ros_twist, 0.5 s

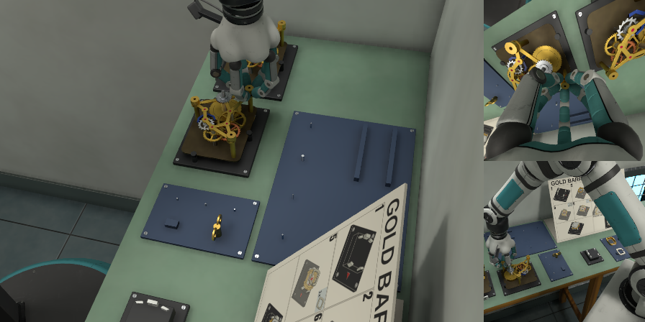R 591 33 78, 0 0 -100, 94 -33 0, 16, tips 0 -16 145, 15 -5 146, 10 13 146, -8 13 145, -14 -6 146. Base. Camera 421 -609 711, 14 61 -78, 95 -30 -6

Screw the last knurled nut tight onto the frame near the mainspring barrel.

twist: {linear: {x: 0.000, y: 0.001, z: 0.000}, angular: {x: 0.00, y: 0.00, z: 1.98}}
gripper: {position: 0.014}
thumb: {thumb_x: 0.000, thumb_y: 0.000, thumb_z: 0.000}
index: {index_x: 0.000, index_y: 0.000, index_z: 0.000}
middle: {middle_x: -0.002, middle_y: -0.002, middle_z: 0.000}
ring: {ring_x: 0.000, ring_y: -0.002, ring_z: 0.000}
little: {little_x: 0.000, little_y: 0.000, little_z: 0.000}
cmd_vel: {linear: {x: 0.000, y: 0.000}, angular: {z: 0.000}}
